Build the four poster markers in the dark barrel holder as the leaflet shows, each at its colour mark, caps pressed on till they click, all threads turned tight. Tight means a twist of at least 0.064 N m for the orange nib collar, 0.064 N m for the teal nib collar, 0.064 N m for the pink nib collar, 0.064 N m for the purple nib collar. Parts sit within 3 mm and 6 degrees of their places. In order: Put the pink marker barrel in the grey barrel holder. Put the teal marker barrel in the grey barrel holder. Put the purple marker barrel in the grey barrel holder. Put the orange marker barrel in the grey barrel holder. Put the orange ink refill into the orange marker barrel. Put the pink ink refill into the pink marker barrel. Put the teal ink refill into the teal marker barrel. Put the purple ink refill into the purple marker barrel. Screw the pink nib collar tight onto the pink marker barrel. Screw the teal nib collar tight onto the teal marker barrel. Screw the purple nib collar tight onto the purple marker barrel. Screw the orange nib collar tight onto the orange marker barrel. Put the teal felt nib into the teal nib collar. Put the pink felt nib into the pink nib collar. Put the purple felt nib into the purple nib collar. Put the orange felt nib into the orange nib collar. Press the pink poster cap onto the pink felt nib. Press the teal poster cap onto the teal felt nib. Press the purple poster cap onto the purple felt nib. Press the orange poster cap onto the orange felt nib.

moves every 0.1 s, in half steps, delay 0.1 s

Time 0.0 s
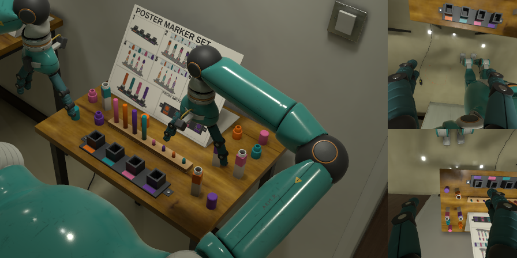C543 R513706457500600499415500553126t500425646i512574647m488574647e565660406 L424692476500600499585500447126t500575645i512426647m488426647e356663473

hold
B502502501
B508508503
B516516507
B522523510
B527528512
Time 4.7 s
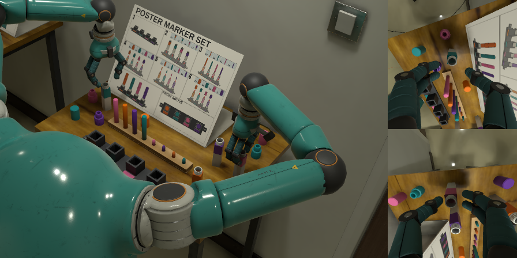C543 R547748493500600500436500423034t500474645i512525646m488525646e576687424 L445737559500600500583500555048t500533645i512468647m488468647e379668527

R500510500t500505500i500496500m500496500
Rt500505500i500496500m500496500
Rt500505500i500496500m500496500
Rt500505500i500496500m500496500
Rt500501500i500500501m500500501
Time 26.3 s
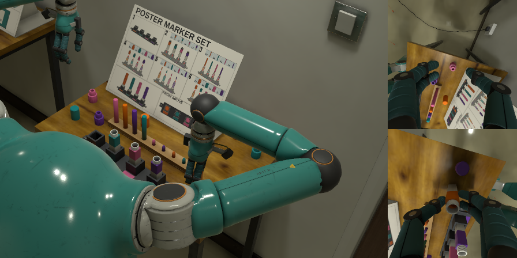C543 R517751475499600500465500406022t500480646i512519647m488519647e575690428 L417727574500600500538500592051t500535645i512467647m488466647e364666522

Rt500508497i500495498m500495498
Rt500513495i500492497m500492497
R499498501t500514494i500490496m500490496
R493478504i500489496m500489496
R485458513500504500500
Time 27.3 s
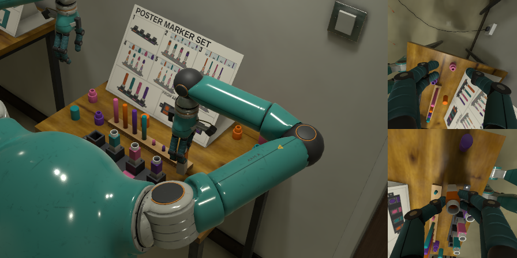C543 R504739486500600500458500409019t500482645i512518646m488518646e565685444 L417727574500600500538500592051t500535645i512467647m488466647e364666522

R414478567500510500500
R412480567503510500500
R407484566503512500500
R405486563501512501500
R406492556501510501500e403488548
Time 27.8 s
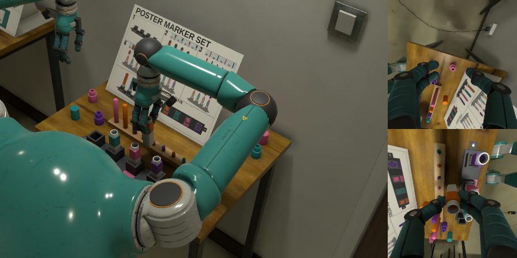C543 R480733506500600500449500414019t500482645i512518646m488518646e542682466 L417727574499600500538501592051t500535645i512467647m488466647e364666522

R402500546501512501500e404490538
R396506538503512503500e400500534
R404518521503510500500e414506522
R417524505503508500500e431506514
R439524494
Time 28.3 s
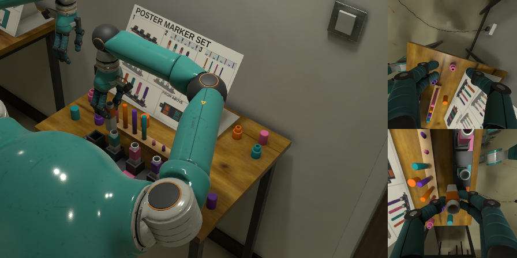C543 R453734518500600500440500420019t500482645i512518646m488518646e514681477 L417727574500600500538501592051t500535645i512467647m488466647e364666522

R462522488
R480512492
R494504497
hold
hold
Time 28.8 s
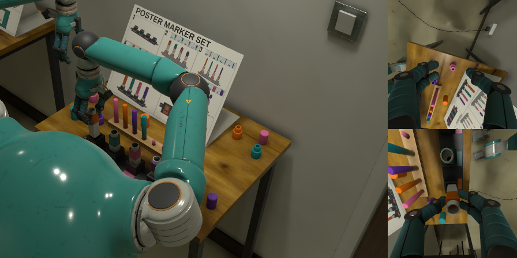C543 R443738516500600501439501421019t500482645i512518646m488518646e507683478 L417727574500600500538501592051t500535645i512467647m488466647e364666522

R501500501499500501500
R506502506496498504500
R506506508497498506500
R503508506
R501508501
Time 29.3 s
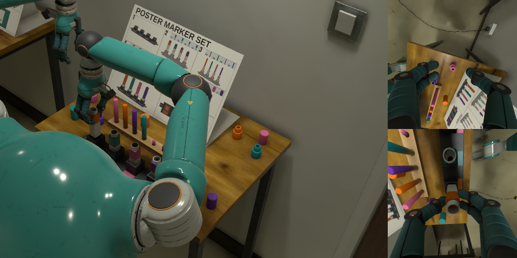C543 R444739517497600500439498420019t500482645i512518646m488518646e508684478 L417727574500600500538500592051t500535645i512467647m488466647e364666522

R500510500
R500512500
R500512500
R500512500
R499510499
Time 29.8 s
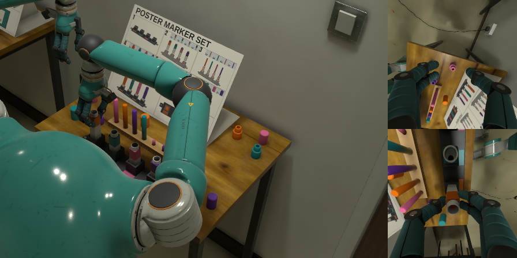C543 R444742517497600500439498420019t500482645i512518646m488518646e508686478 L417727574500600500538500592051t500535645i512467647m488466647e364666522

R499510499
R500512500
R500512500
R500510500
R500510500
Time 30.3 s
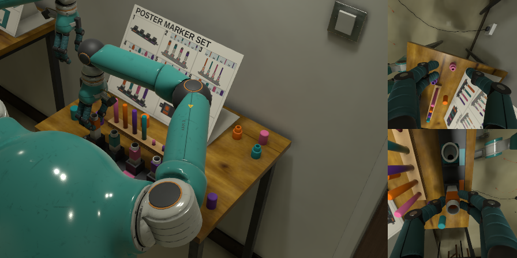C543 R444745517497600500439498420019t500482645i512518646m488518646e509688478 L417727574500600500538500592051t500535645i512467647m488466647e364666522

R500512500
R500512500
R500512500
R500510500
hold
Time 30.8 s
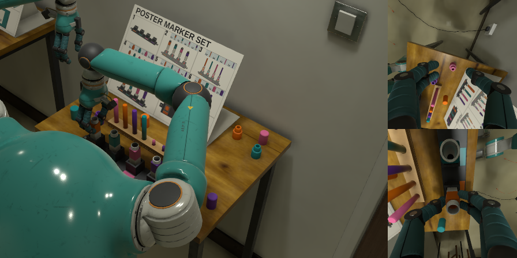C543 R444748517497600500439498420019t500482645i512518646m488518646e509690478 L417727574500600500538500592051t500535645i512467647m488466647e364666522

hold
Rt500509497i500493498m500492498
Rt500503499i500498499m500498499
R500498500t500499500i500501500m500501500
R500496500t500498500i500502500m500502500
R500484500t500497500i500503500m500503500
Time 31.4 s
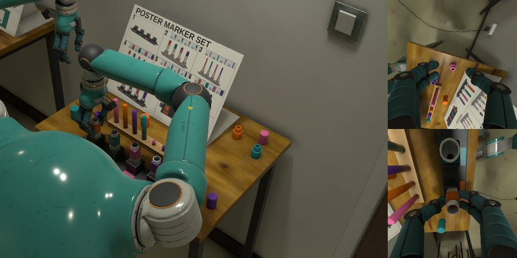C543 R444749517497600500439498420022t500481645i512519647m488519647e509690478 L417727574500600500538500592051t500535645i512467647m488466647e364666522

R500466500t500496500i500504500m500504500
R501444501t500492500i500507500m500507500
R509430506499500499500t500493500i500506500m500506500
R531440528e504460496
R559460552500500497500i500502500m500502500
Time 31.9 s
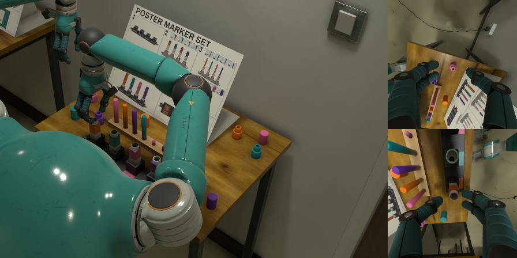C543 R445735518497600499440498420037t500472646i512526647m488526647e508684478 L417727574500600500538500592051t500535645i512467647m488466647e364666522

R573482560
R569502556500500497500
R556514546
R536518529500500497500
R517514514
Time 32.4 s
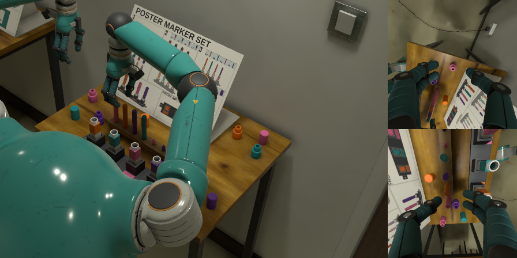C543 R462734533499600499439499421039t500471646i512527647m488528647e511682477 L417727574500600500538500592051t500535645i512467647m488466647e364666522

hold
hold
R500500500
R501502501t500504500i500496500m500496500
R501512504503500500500t500505500i500495500m500495500
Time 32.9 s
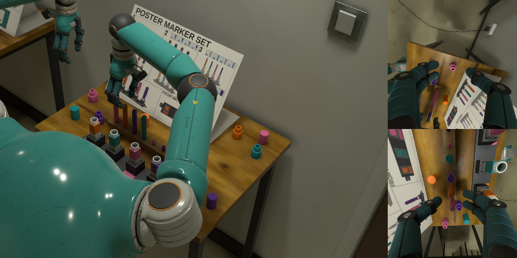C543 R464735534500600499439499420039t500471646i512527647m488527647e511683477 L417727574500600500538500592051t500535645i512467647m488466647e364666522

R503522506t500505500i500495500m500495500
R501526504501500499500t500505500i500495500m500495500
R500526503t500505500i500495500m500495500
R499520501t500505500i500495500m500495500
R500512500t500505500i500495500m500495500
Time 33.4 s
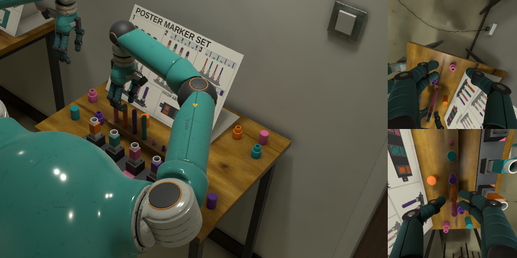C543 R464741535500600500439501420023t500480645i512520647m488520647e512686478 L417727574500600500538500592051t500535645i512467647m488466647e364666522

Rt500505500i500495500m500495500
R500502500t500505500i500495500m500495500
Rt500505500i500495500m500495500
Rt500505500i500495500m500495500
Rt500505500i500495500m500495500
